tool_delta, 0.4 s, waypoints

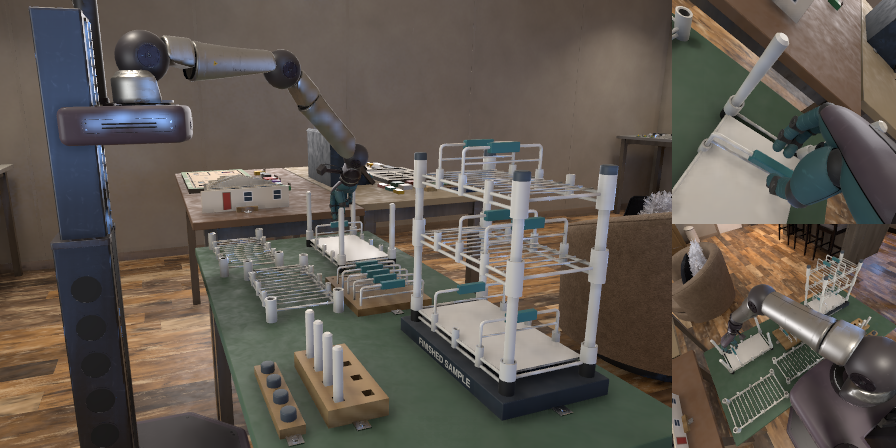R 6 369 1658, 0 100 -1, -33 1 94, 25, tips 15 27 125, 24 67 126, 7 67 126, -10 40 66, -22 40 59. Base. Camera 481, 0 23 97, 100 1 0

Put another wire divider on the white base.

R510342485500500500501t500500500i500500500m500500500r500500500l500500500 B500500500
